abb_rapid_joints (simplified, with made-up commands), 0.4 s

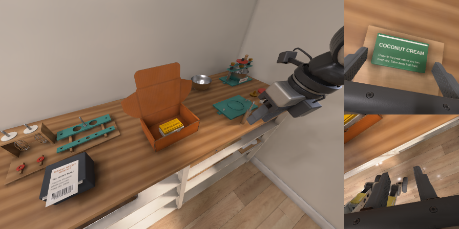R joints 120 72 -104 129 99 -81 41, 372 -244 246, 25 14 -96, 27 -96 -7, 41. L joints 124 107 -140 51 116 -39 -38, 253 799 44, 52 29 -80, 48 -88 0, 110. Torso joints 486. Base. Head 0 42. Camera 123 0 486, 74 0 -67, 0 -100 0
T_ROB_R: MoveAbsJ [120.2,72.4,-103.8,129.0,98.7,-81.4,41.3], v10, fine, tool0;
T_ROB_R: g_MoveTo 40.5;
T_ROB_L: MoveAbsJ [123.9,107.2,-139.6,50.8,115.7,-39.2,-37.6], v10, fine, tool0;
T_ROB_L: g_MoveTo 110.0;
Set_torso [485.9];
Set_base [0.0,0.0,0.0];
Set_head [0.1,42.1];

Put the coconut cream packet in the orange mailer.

T_ROB_R: MoveAbsJ [120.4,72.3,-103.6,128.8,99.0,-81.6,41.3], v10, fine, tool0;
T_ROB_L: MoveAbsJ [154.5,114.6,-142.7,44.3,89.8,-49.2,-38.1], v400, fine, tool0;
Set_torso [483.9];
